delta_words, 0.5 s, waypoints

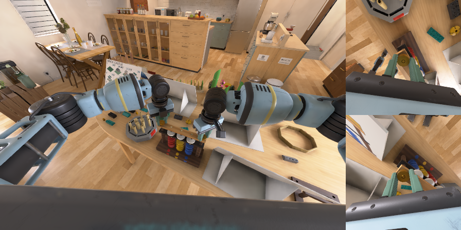R 141 449 304, 0 100 0, -90 0 -43, 29. L -56 447 393, -1 100 0, 92 0 38, 29. Base. Head 3 45. Camera 670, 0 71 70, 100 0 0

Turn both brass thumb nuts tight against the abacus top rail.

R left 1 away 1 cw 44 close 7 L up 1 cw 44 close 7 B500500500 E500499
